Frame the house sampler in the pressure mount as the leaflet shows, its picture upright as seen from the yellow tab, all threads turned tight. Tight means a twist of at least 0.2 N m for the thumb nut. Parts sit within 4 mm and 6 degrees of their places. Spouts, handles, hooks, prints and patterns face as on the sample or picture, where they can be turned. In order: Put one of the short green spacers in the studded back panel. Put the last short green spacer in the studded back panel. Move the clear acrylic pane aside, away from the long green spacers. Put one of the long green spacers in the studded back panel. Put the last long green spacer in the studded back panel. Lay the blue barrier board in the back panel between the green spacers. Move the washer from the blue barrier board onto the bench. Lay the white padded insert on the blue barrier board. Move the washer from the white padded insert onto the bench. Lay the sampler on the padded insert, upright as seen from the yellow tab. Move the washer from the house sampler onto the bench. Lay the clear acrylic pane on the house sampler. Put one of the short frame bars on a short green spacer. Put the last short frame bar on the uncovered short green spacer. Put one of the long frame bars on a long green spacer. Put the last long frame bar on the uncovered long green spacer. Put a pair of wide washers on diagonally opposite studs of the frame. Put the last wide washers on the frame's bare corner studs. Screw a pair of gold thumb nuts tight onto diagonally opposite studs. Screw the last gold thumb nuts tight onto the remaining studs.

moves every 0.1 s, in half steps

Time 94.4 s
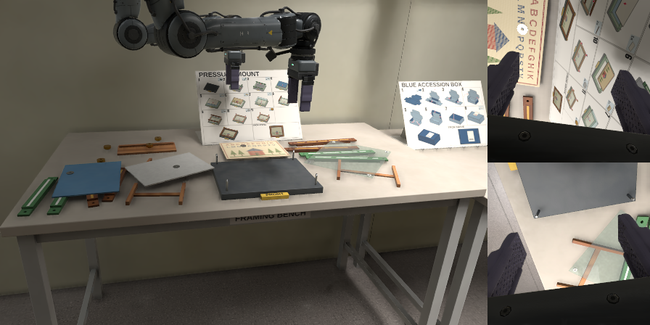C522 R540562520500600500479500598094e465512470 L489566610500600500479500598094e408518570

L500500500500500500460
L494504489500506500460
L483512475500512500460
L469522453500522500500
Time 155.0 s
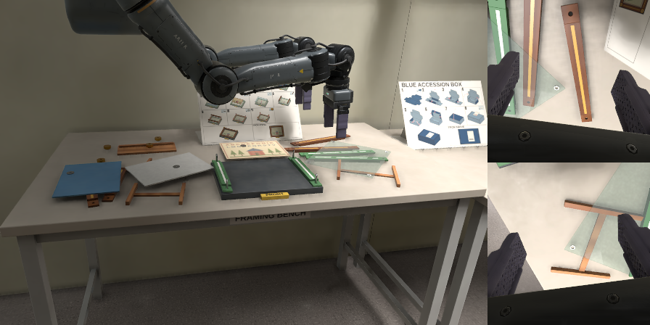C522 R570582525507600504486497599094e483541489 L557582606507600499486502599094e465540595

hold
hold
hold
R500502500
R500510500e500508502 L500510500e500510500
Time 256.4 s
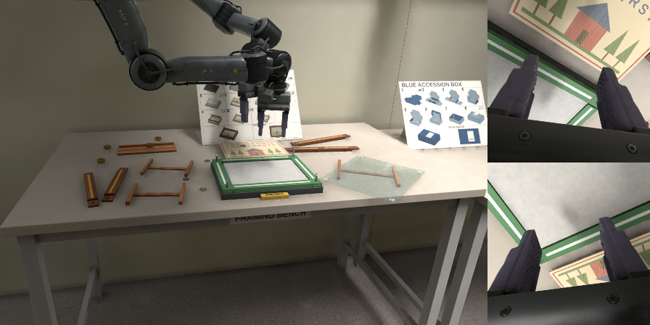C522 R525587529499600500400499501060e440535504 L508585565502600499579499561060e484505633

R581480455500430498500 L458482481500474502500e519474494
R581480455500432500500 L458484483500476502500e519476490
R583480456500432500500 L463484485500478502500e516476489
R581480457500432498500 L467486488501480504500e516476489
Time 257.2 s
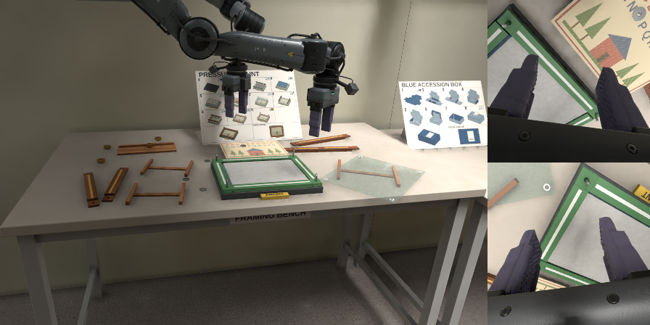C522 R557580512500600500439500421060e473514495 L495580559500600500559500580060e491496630

hold
R498502500
hold
hold
hold
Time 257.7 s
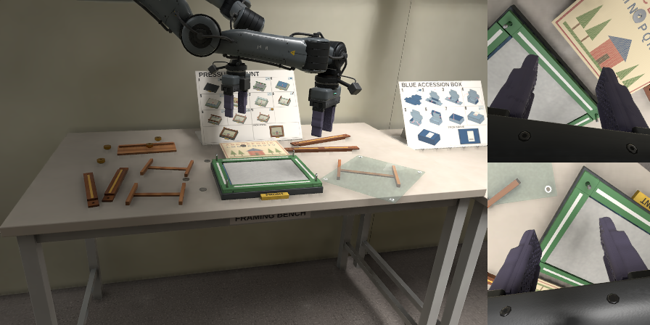C522 R558580512500600500441500419060e474514495 L494580559500600500559500581060e491496630

L500500498
hold
hold
L498500500
hold
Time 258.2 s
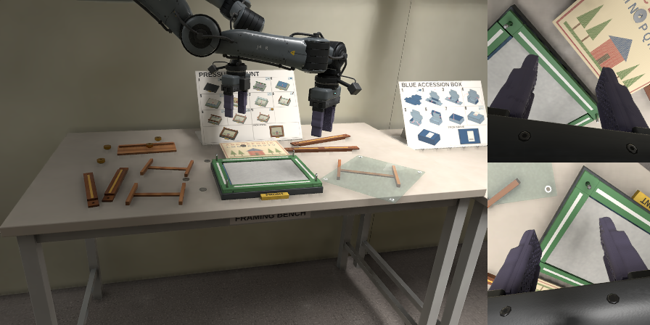C522 R558580512500600500441500419060e474514495 L494580559500600500559500581060e491496629

L500500500
B500498504
B499494512
B498489523
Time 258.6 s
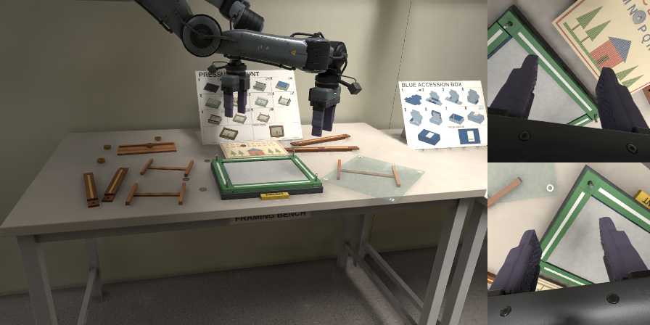C522 R558580514500600500442500419060e475514495 L494580559500600500558500581060e489496630

B498485534
B498480543
B497476552
B497472560
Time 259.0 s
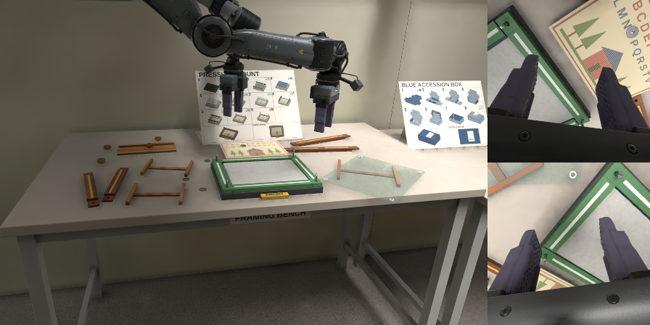C522 R561580525500600500453500412060e481514496 L491580562500600500547500588060e478496632

B497470566
B497468571
B497466575
B496465576
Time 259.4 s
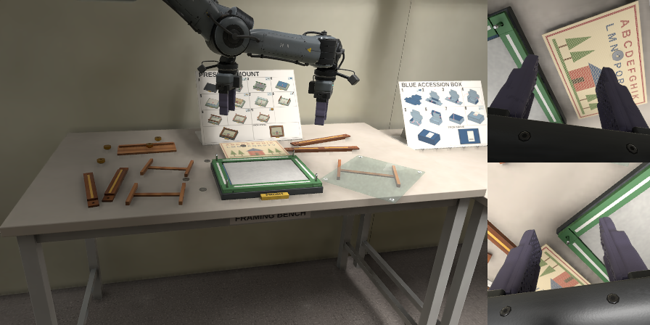C522 R562580543500600500471500404060e491514500 L487580566500600500529500596060e458496632

B496465576
B497465575
B497467573
B497469569
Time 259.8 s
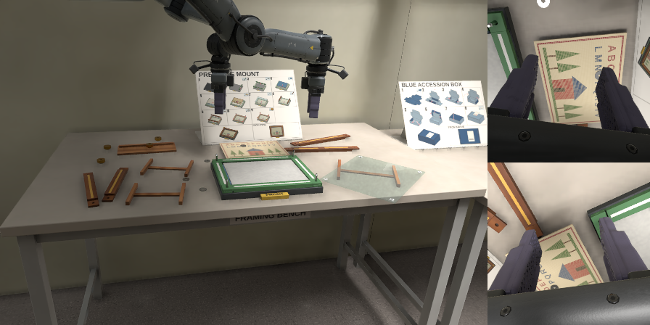C522 R559580567500600500497500400060e500514506 L480580570500600500503500600060e437496627

B497471562
B498475555
B498479547
B498483538
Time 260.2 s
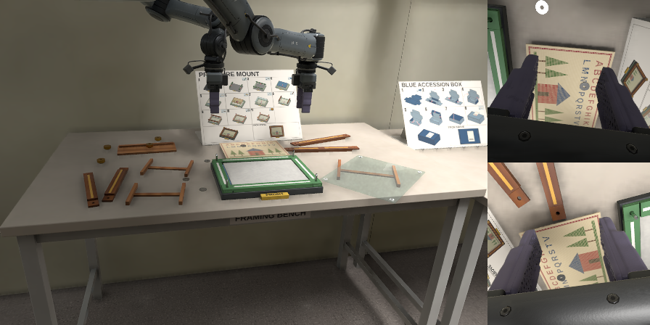C522 R554580581500600500513500401060e506514512 L475580571500600500487500599060e423496620

B498487528
B499492517
hold
hold
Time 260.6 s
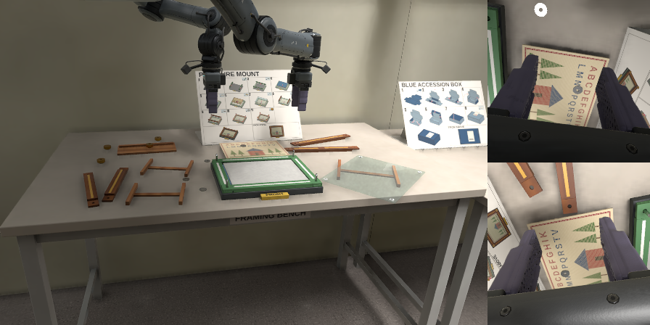C522 R551580588500600500520500402060e507514514 L473580572500600500480500598060e419496617

hold
hold
hold
hold
R500504500 L500504500
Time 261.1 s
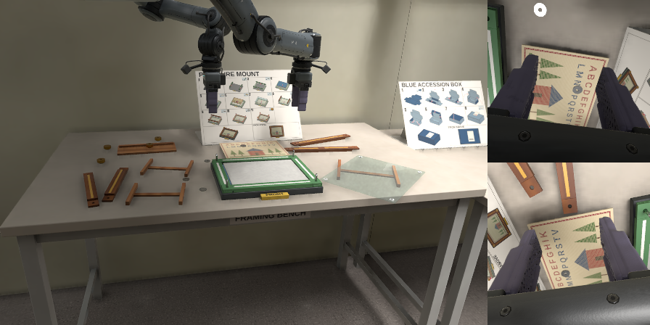C522 R551580588500600500520500402060e507514514 L473580572500600500480500598060e419496617

R500516500e500516500 L500516500e500516500
R500532500e500534500 L500532500e500534500
R498546498e500542500 L498544498e500544500
R500552500e502540500 L500552500e500546498
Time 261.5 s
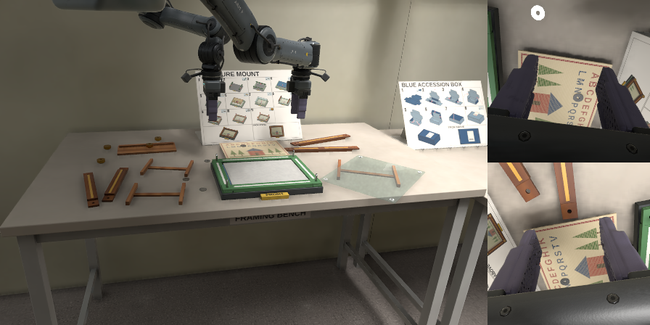C522 R550588587500600500520500402060e507520514 L473588572500600500480500598060e419502617

R502546502e502540500 L500548500e500544498
R500540502e500540500 L500542500e500542500
R500538500e500540500 L500538500e500538500
R500536500e498540500 L500534500e500538502
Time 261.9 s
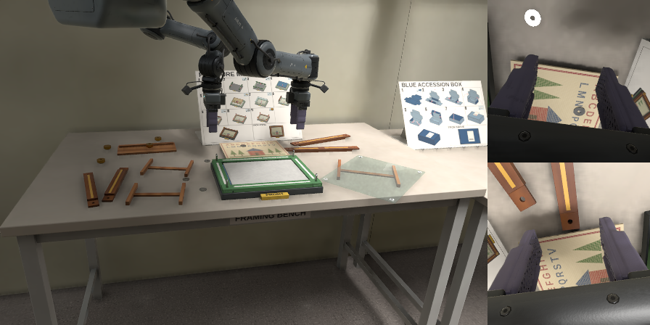C522 R551598588500600500520500402060e508529514 L473598572500600500480500598060e419512617

R500526500e496542501 L500526500e501534504
hold
hold
hold
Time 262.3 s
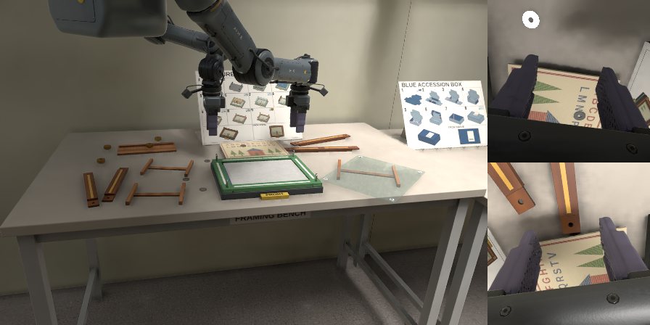C522 R551600588500600500520500402060e507534514 L473600572500600500480500598060e419516617

hold
hold
R492518499499500504500 L506518501501500496500e502496502
R484534503499498506500 L513536504502498491500e505492503
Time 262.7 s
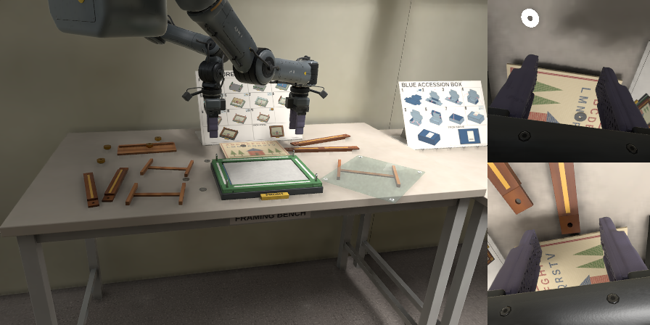C522 R549603588498600499520500402060e507534514 L474603572502600501480500598060e419515617

R474552505498498511500 L518552507502498489500e502498500
R470564505498498513500 L520562509502498487500e493514495
R478562504499498508500 L515562505
R490552500 L505552503501498496500
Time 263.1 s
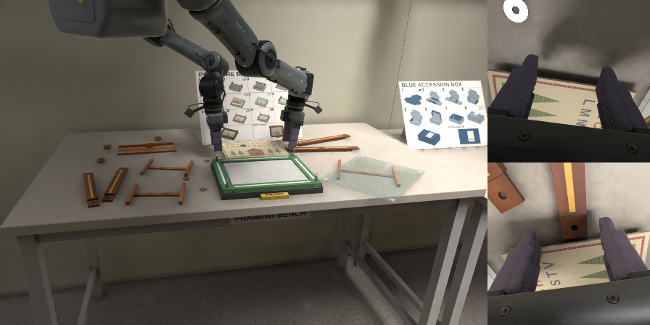C522 R544616589491600498522500402060e509529518 L478616574509600502479500598060e419518616

R498534498 L502534500
R498520500500500500500 L504520501
R494510501 L508508501
R492502499 L511502502
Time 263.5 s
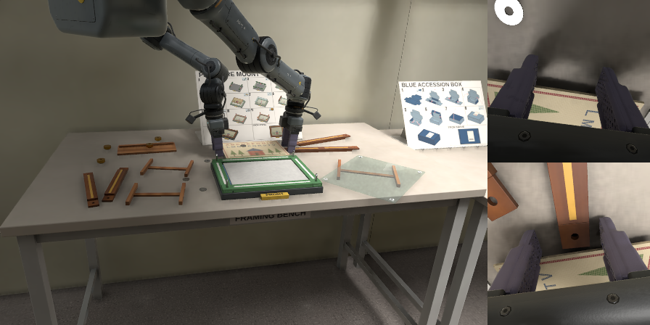C522 R543619588490600498522500402060e509527520 L479619574509600502478500598060e419520614

R489500496 L511500502
R489500498 L508500501
L508500501
hold
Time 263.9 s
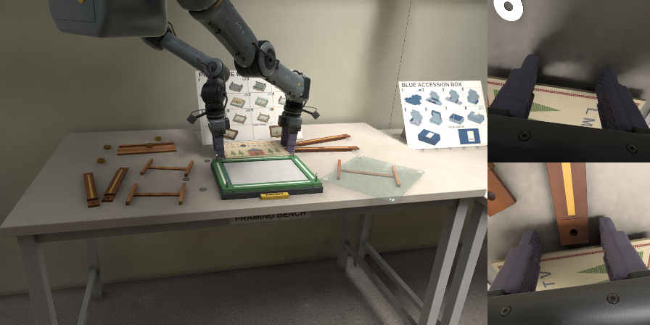C522 R543619588491600498522500402060e508530518 L480620574509600502478500598060e420520614

L508500501500500498500
R491502498
hold
hold
R491490498 L509486502
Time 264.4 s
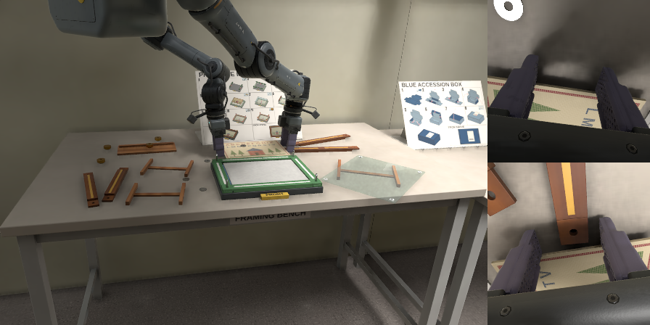C522 R543619588492600498522500402060e508530518 L480620574508600502478500598060e420520614

R492474499 L509470502
R492460499 L509452502
R491448498 L508440501e503470518
R488444490499502504500 L504438497500502498500
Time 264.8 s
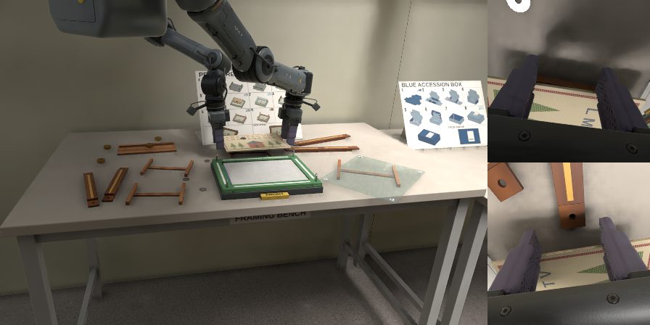C522 R542610588492600498522500402060e506533516 L479611574508600502478500598060e420516616

R485448482499504504500 L499444494500506498500
R478470471500508502500 L492464489499508496500
R475492466500508502500 L490484488499508496500
R481504475499506504500 L494494491500506498500
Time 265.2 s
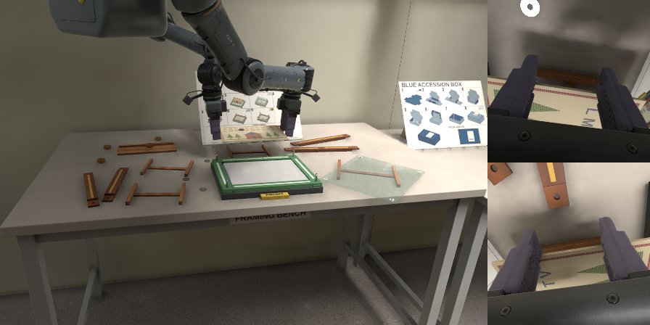C522 R540602583492600499517500401060e499540512 L476603572508600502483500599060e419513618

L506496499
hold
hold
hold
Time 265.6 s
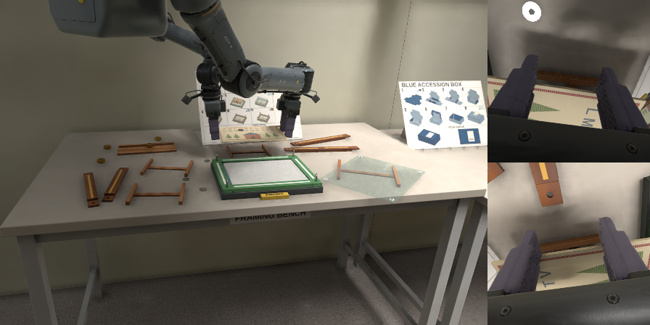C522 R540602581491600499516500401060e499541512 L476603571508600501484500599060e419513618

hold
hold
B498497500
B492488501
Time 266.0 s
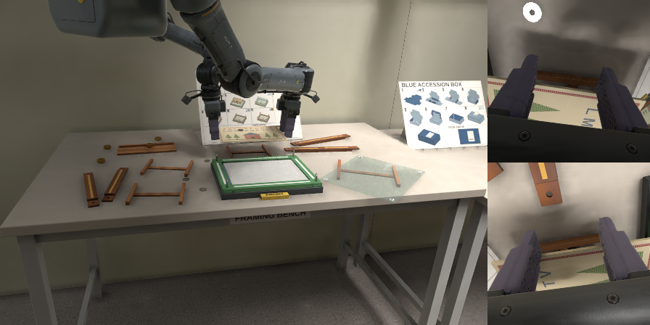C522 R540602581491600499516500401060e499541511 L476603571508600501484500599060e419513618

B484477503
B478467505
B473460505
B469454506
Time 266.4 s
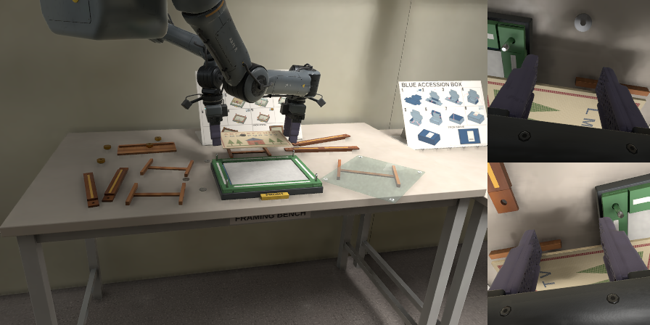C522 R542602564491600499517500401060e502541496 L479603553508600501483500599060e421513602

B466451507
B465450507
B467451506
B470455506
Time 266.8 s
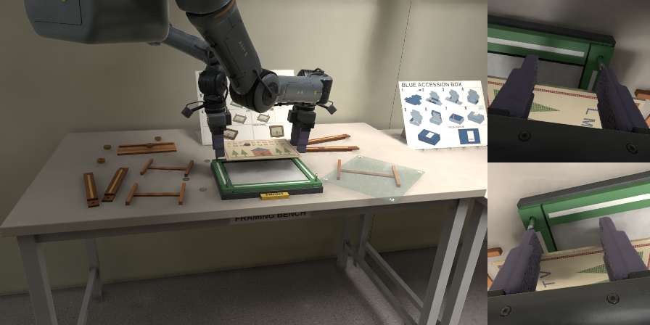C522 R546603540491600498519500402060e507541472 L483603527508600501481500598060e424513576

B474461505
B478469504
B485478503
B492488502
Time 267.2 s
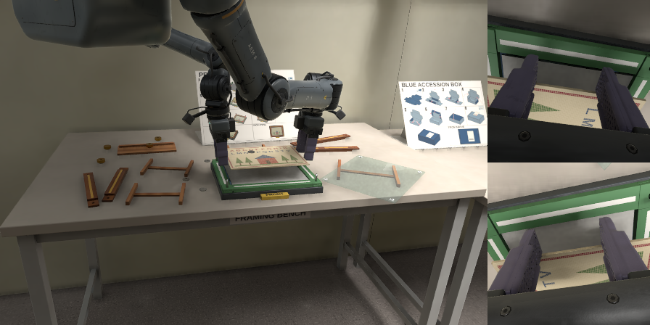C522 R549603526491600498520500402060e511541456 L486603512508600501480500598060e427513558

hold
hold
hold
hold
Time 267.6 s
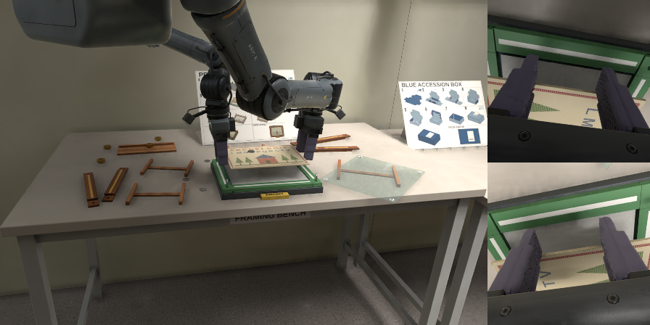C522 R549603527491600498520500402060e511541455 L485603513508600502480500598060e427513558

hold
hold
hold
R490502500 L511496502
L513496502
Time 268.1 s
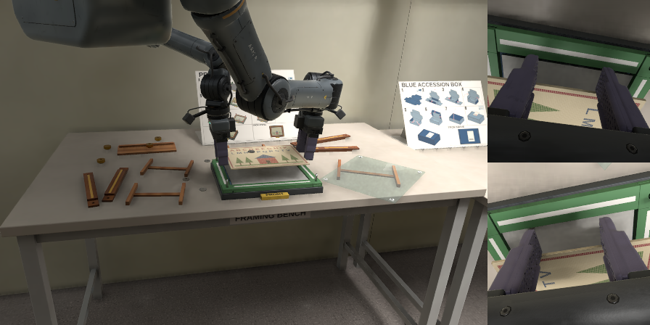C522 R549602526491600498520500402060e511541455 L485603513508600502480500598060e427513558

hold
hold
R490518502 L513510506
R489536506499498504500 L516526507
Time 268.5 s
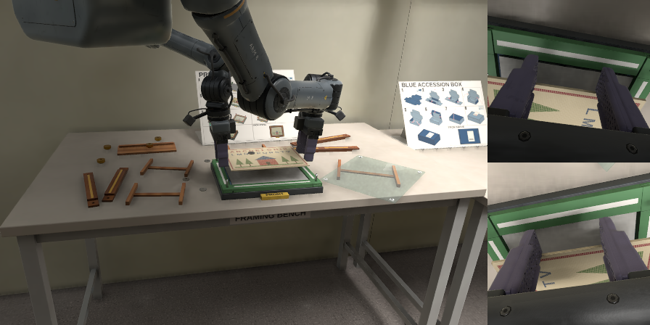C522 R549605527491600498520500402060e512541455 L486605514507600501480500598060e427514557

R491544506 L515532505500498498500
R491544504 L515532503
R490534500 L513526504
R487524498 L513516504
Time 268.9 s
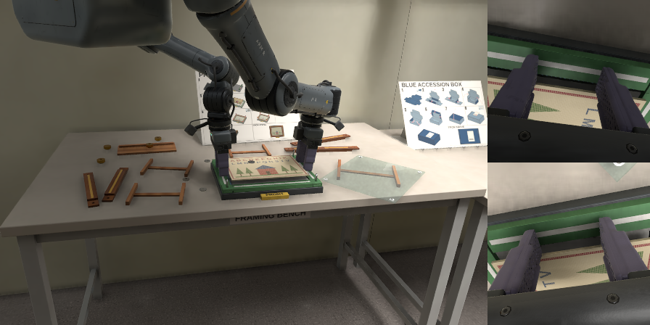C522 R549612527491600498521500402060e516539454 L486612514506600501479500598060e427517555

L513506504
R490506500
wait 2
R490504502 L513496506
R489504504 L514496508
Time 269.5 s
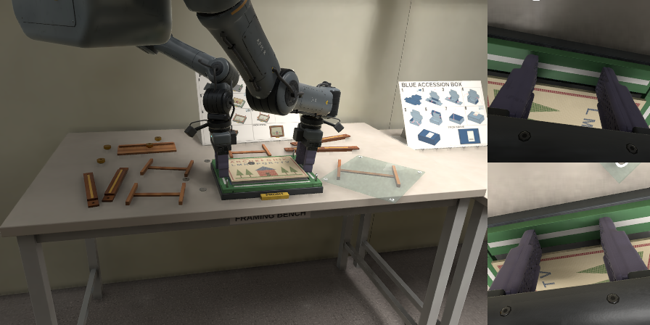C522 R549613528491600498521500402060e516539454 L486613514506600501479500598060e427518555

hold
hold
hold
hold
R494504499499500504503 L509496502501500494503
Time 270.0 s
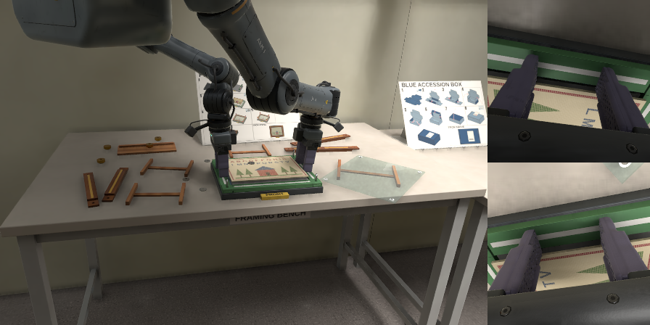C522 R549613528491600498521500402060e516538455 L486613515506600501479500598060e426518555

R498504500 L504496501
R500504500 L502498500
R500504500498500502511 L500498500502500498509
R504502499 L498498498
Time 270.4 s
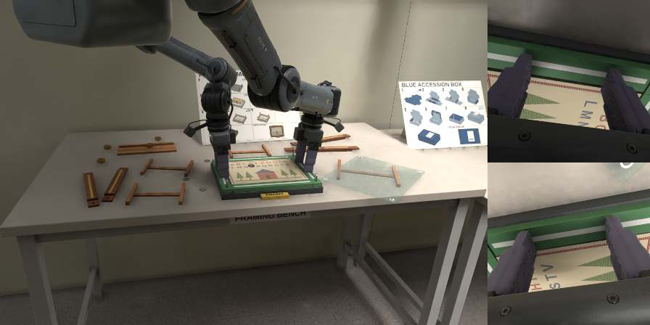C522 R549613529490599498521500402071e517537456 L486613514508600502479500598071e425518556

R506502499 L496498499500500500500
hold
R504502499500500500500 L498498500
hold
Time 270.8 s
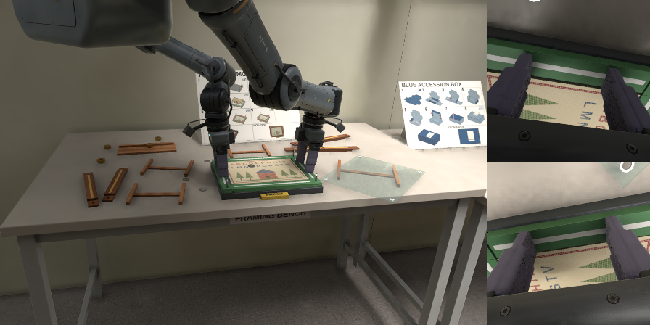C522 R550613529489599498521500402071e518536456 L485612514508600502479500598071e425518556

hold
hold
hold
R500492500 L500488500
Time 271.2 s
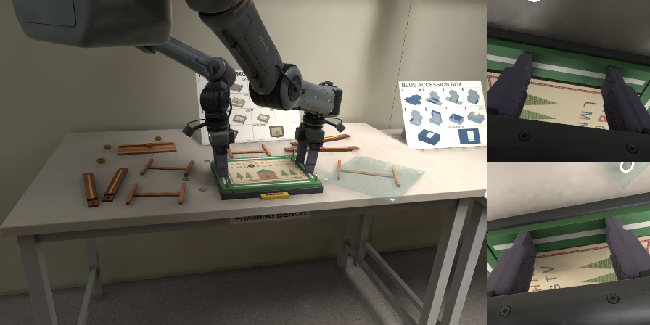C522 R550613529489599498521500402071e518536456 L485612514508600502479500598071e425518556

R500480500 L500472500
R500464500 L497452507500502502500e501472516
R502454502 L489442516501506504470e503450526
R511452504501500494500 L472458536499514508500e494436536
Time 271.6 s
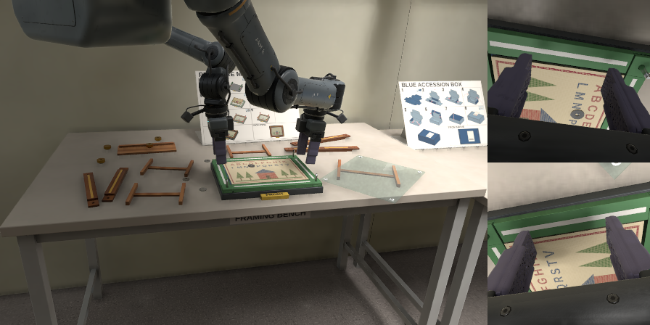C522 R551604529490599498521500402071e516537456 L483601517507600501483500598071e425511559

R520458507502500489500 L460480550498520511500e484446533
R523478504502500487500 L464494545498518511500e480466524
R525494504502500487500 L477498529499512508500e484486513
R516500501501500492500 L490500514499506504500e491496506
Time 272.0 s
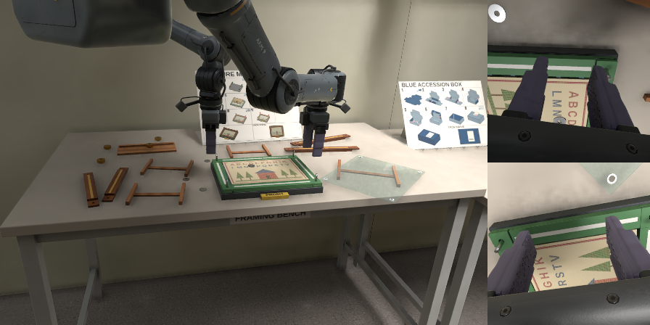C522 R556600530499600500521500402071e517538455 L476600525500600500494500600041e422503565

hold
hold
R500500500
hold
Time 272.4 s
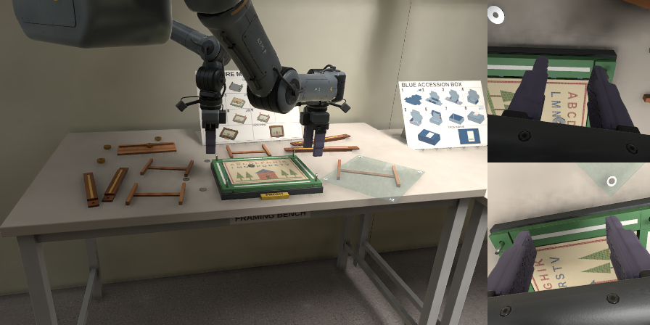C522 R556600530500600500521500402071e517538455 L476600526500600500494500600041e421503565

B501503495
B502509485
L498500502 B503515475
B504520465
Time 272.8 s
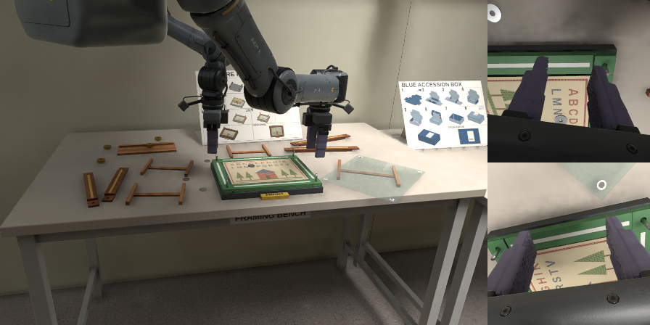C522 R558600526500600500516500401071e515538454 L478600527500600500500500600041e424503568

B506525456
B507530448
B508534441
B509537434
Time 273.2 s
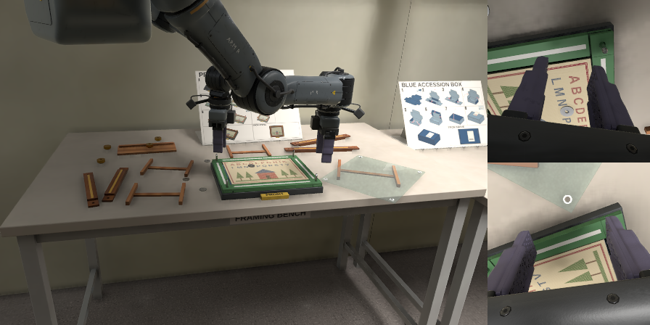C522 R562600517500600500502500400071e509538452 L483600529500600500514500599041e437503578

B510540429
B511542426
B512543424
B512543423
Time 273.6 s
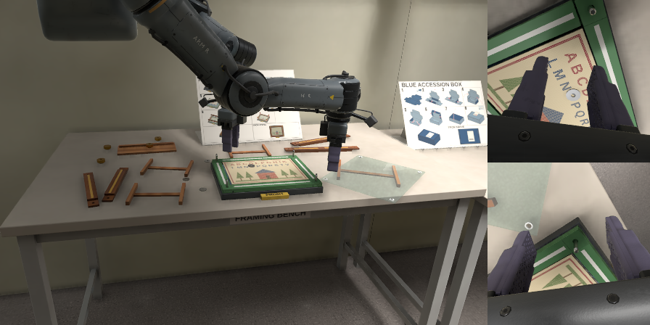C522 R566600499500600500476500403071e499538450 L493600531500600500539500592041e458503589

B511543423
B511542425
B510541428
B510538433
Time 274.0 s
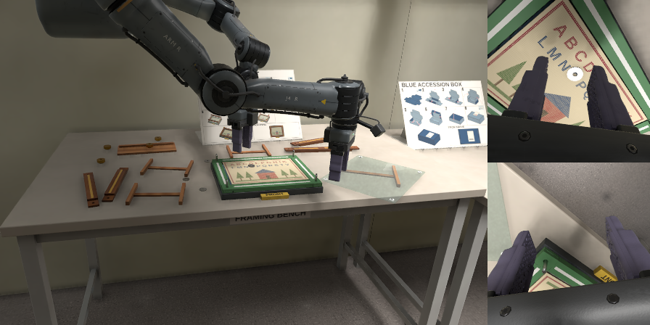C522 R565600483500600500454500411071e489538450 L501600530500600500559500580041e481503595

B509535438
B507531445
B506526454
B505521463
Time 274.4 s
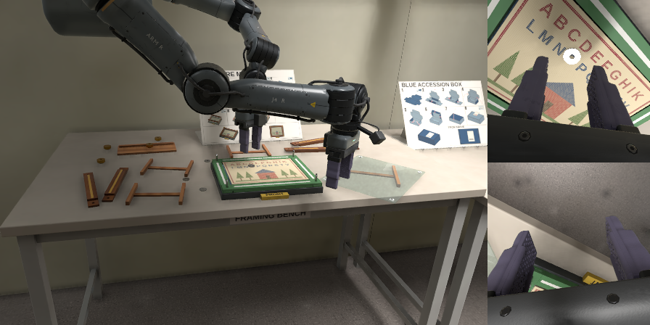C522 R562600472500600500440500420071e481538452 L507600529499600500572500570041e499503596

B503516472
B502510482
B501504492
hold
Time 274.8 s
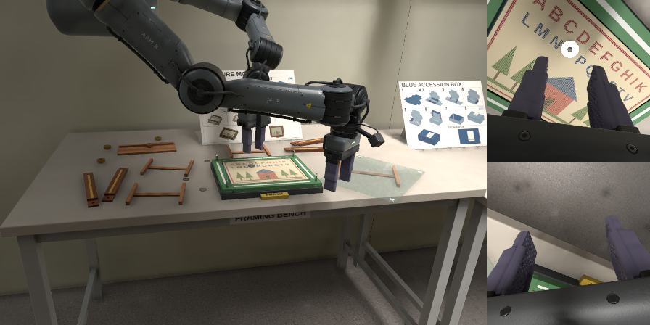C522 R562600468500600500437500423071e479538452 L509600528500600500575500566041e506503596

hold
hold
hold
hold
L499520504500498500500
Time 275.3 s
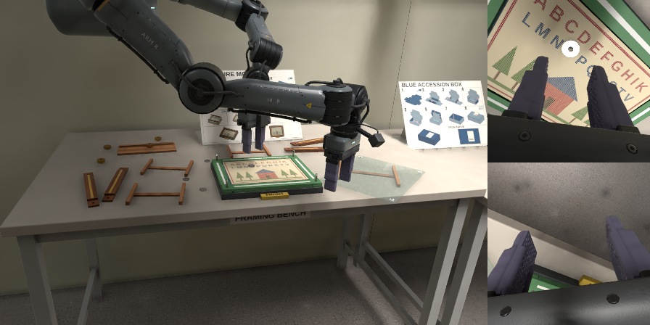C522 R561600468499600500437500423071e479538452 L509600528500600500575500566041e505503596

L497540507
L495550507
L498550502
L500540500
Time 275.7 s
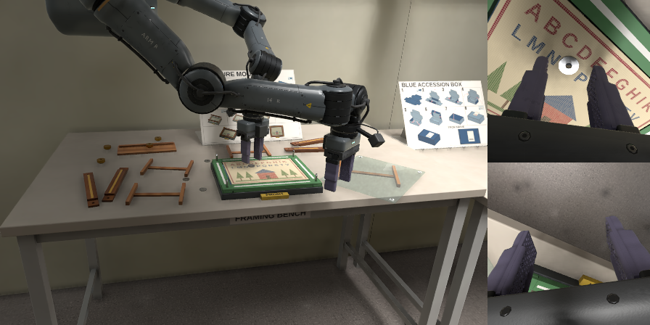C522 R561600468499600500437500423071e479538452 L508610529499600500574501567041e503509595

L500526500
hold
L500502500500498500500
L500502500500498500479
